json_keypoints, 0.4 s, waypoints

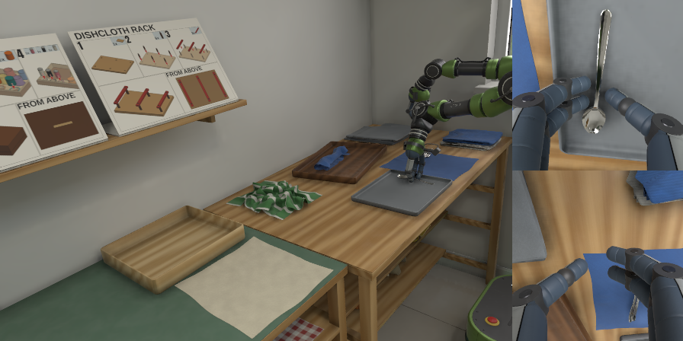R 594 -178 129, -2 -1 -100, -100 0 2, 20, tips 0 -19 146, 12 18 146, -12 18 146. L 440 200 22, 7 -3 -100, -3 100 -3, 15, tips 0 17 145, 12 -16 146, -12 -16 147. Base. Camera -188 1542 635, 70 -63 -35, -70 -71 -12
{"right": {"points": [597.1, -177.1, 249.2, 614.3, -178.1, 128.8, 574.3, -178.1, 129.7], "thumb": [0.0, -19.2, 145.5], "index": [11.5, 17.7, 146.5], "middle": [-11.5, 17.9, 146.4]}, "left": {"points": [432.4, 203.0, 142.1, 439.6, 217.3, 21.9, 440.7, 182.0, 23.0], "thumb": [0.0, 16.7, 145.1], "index": [11.5, -15.7, 146.3], "middle": [-11.5, -15.9, 147.0]}, "base": [0.0, 0.0, 0.000]}

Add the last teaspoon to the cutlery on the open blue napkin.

{"right": {"points": [598.1, -177.8, 249.0, 614.6, -178.1, 128.5, 574.2, -178.4, 129.7], "thumb": [0.0, -18.7, 145.0], "index": [11.5, 18.1, 146.6], "middle": [-11.5, 18.3, 146.5]}, "left": {"points": [432.5, 203.0, 142.0, 439.9, 210.6, 21.9, 440.6, 188.5, 22.6], "thumb": [0.0, 10.1, 145.1], "index": [11.5, -8.9, 146.4], "middle": [-11.5, -7.4, 146.3]}, "base": [0.1, 0.1, 0.000]}
